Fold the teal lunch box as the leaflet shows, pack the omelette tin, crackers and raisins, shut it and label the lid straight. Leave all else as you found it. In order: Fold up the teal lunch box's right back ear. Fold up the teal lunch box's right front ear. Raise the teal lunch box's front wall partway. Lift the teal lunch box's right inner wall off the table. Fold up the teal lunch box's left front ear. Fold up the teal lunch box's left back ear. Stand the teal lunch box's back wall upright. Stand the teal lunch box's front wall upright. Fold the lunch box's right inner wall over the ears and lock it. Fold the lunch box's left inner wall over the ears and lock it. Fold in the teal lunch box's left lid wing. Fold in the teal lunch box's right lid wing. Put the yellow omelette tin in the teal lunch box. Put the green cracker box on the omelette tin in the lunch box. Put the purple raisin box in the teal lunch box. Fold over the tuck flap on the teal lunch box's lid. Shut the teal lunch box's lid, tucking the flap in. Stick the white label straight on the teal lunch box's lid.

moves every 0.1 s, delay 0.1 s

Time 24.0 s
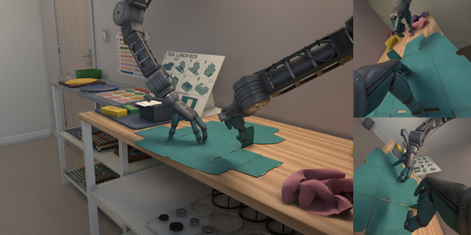C515 R540578480521592532468476592028t516517607i516577608m506543574r490540566e612486424 L506594522505600503410503544096t515515622i522395625m504393624r487393622e450488594

R478512467495500498500 Lt508485504i501497499
R482510473495500498500 Li500498499
R490506484 Li498500500m500517504
Lt507487504m500515504
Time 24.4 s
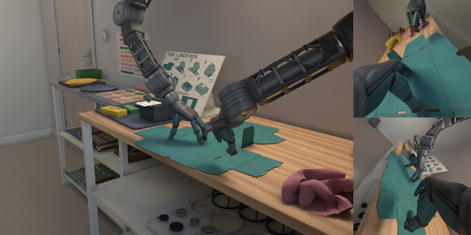C515 R531583467523594526467482593028t516517607i516577608m506543574r490540566e604488422 L506594522506600503410504544096t516514622i523393624m503398624r487393622e450488594

R501501500499500500500 Lt507489504
R501500500 Lt505490503m500514504
Lt506490503m500513504
Lt507490503m501512504
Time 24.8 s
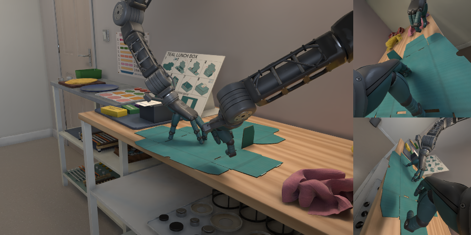C515 R531583467523594525467483593028t516517607i516577608m506543574r490540566e603489422 L506594522506600503410504544096t516515622i521394624m503398625r487393622e450488594

Lt508489503m501511504
Lt507488503m501510504
Lm501509504
Lt506487504m500508504
Lm500508504
Lm500507504
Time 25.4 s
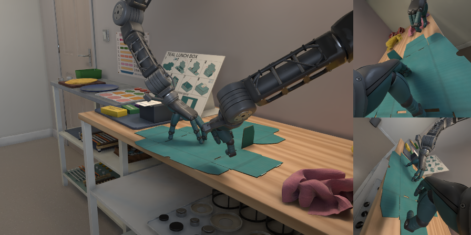C515 R531583467523594525467483593028t516517607i516577608m506543574r490540566e603489422 L506594522506600503410504544096t516514622i521394624m504397626r487393622e450488594

Lt506487503m501507504
R501503497 Lt506488503m501506503
R500510494499500500500 Lm501506503
R500518492498500499500 Lm501505503
R499524492 Lt505488503
